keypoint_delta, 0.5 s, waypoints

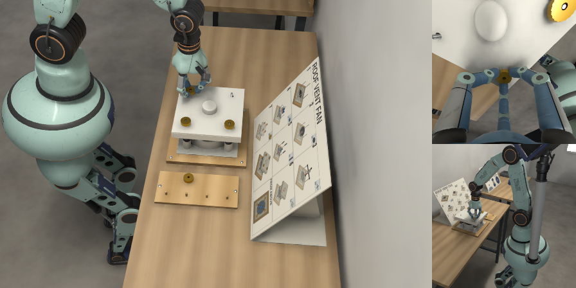R -60 937 991, 0 100 1, -100 0 0, 22, tips 0 -18 146, 16 10 146, -18 9 146. Base. Camera 1071, 1 77 64, 100 -1 0

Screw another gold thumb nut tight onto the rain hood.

R500499500501499527499499474t500496500i503502500m497502500
